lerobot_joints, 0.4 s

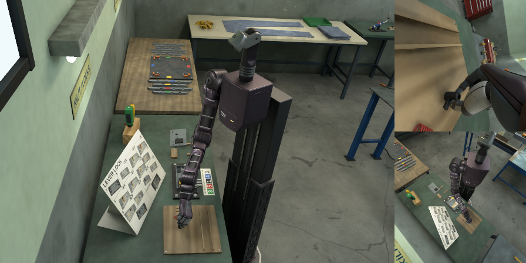R joints 9 0 -43 78 12 -40 -50, 421 108 30, 46 -9 -88, 19 98 0, 5, tips 13 27 104, 14 52 105, 6 37 57, -8 34 51, -17 33 46. Torso joints 927. Base. Camera 1017 941 1270, -50 -64 -58, -82 57 7
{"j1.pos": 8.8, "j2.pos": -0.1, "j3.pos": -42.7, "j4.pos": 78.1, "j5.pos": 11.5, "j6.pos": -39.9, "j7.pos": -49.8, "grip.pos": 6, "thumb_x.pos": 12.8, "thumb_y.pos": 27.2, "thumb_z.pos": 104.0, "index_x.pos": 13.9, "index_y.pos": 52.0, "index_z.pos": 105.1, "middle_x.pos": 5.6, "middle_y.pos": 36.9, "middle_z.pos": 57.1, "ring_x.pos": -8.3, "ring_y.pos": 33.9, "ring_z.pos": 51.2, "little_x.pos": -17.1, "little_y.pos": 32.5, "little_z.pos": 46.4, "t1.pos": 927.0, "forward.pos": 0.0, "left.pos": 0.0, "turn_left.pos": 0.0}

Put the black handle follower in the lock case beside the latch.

{"j1.pos": 0.3, "j2.pos": 10.2, "j3.pos": -41.9, "j4.pos": 101.0, "j5.pos": 8.2, "j6.pos": -49.2, "j7.pos": -41.8, "grip.pos": 0, "thumb_x.pos": 14.4, "thumb_y.pos": 41.9, "thumb_z.pos": 98.7, "index_x.pos": 15.7, "index_y.pos": 37.7, "index_z.pos": 99.7, "middle_x.pos": 5.6, "middle_y.pos": 37.0, "middle_z.pos": 53.7, "ring_x.pos": -8.3, "ring_y.pos": 33.8, "ring_z.pos": 48.6, "little_x.pos": -17.6, "little_y.pos": 33.5, "little_z.pos": 43.7, "t1.pos": 927.7, "forward.pos": 0.1, "left.pos": 0.1, "turn_left.pos": 0.0}
